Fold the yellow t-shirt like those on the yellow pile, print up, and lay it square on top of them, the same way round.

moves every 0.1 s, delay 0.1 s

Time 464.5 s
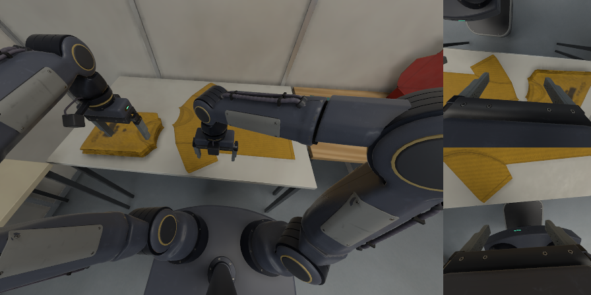C556 R497615318500600500599500489110e557532273 L429593325500600500401500511110e424535247 E506556

R502500500500499500460 L501500500500501500460
R504501501500499500460 L501501501500501500460
R507502502500497500460 L501503503500503500460
R511502504500495500460 L502505505500505500460
R516504508500493500460 L503508508500507500464
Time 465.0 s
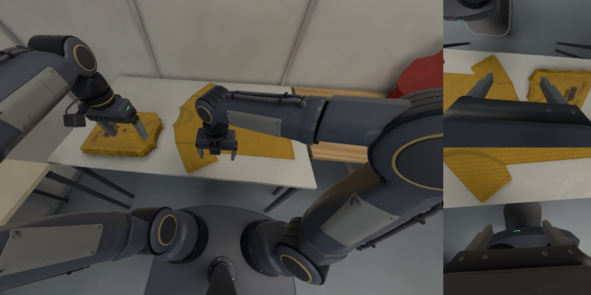C556 R498616318500600500600500491092e557532274 L429593326500600500401500514086e424535248 E506556

R521507510500491500473 L503510511500509500500
R526508513500488500500 L503514515500511500500
R529509515501487500500 L504516517501513500500
R533510516501485500500 L504517519501515500500
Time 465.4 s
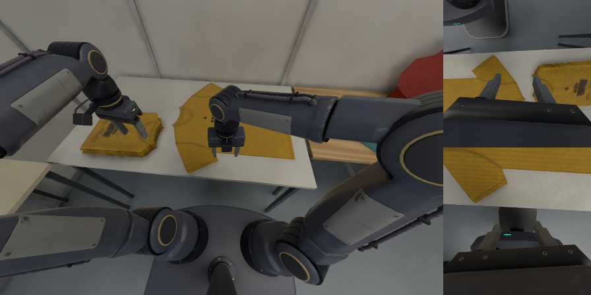C556 R507619323500600500600500505059e561532274 L430598331500600499404501527056e424534254 E506556

R535511517500484500500 L504518520500516500500
R536511518500484500500 L504519521500516501500
R535511519500484500500 L504519521501516501500
R535511518500484500500 L504519520501516500500
